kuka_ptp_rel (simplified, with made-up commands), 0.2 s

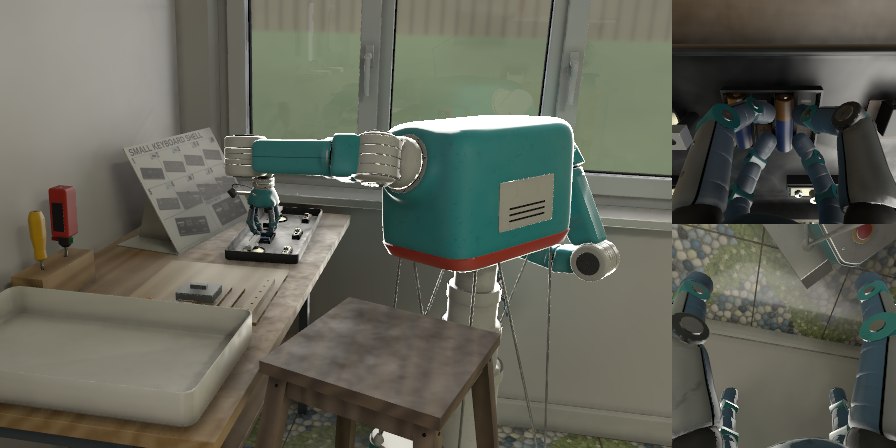R joints -31 6 -16 132 0 -97 0, 152 -253 553, -2 2 -100, 99 13 -2, 126, tips 0 -73 123, 72 0 123, 0 72 123, -72 0 123. L joints 80 47 -77 77 -92 80 46, 558 230 754, 0 0 -100, 100 -1 0, 23, tips 0 18 122, 19 0 123, 0 -18 123, -19 0 123. Torso joints 315. Base. Camera -889 1157 1291, 74 -61 -29, -63 -78 3

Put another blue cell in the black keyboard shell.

L: PTP_REL {A1 0.57, A2 0.39, A3 0.28, A4 0.36, A5 0.42, A6 0.67, A7 0.08}
L: GRIP(22.5)
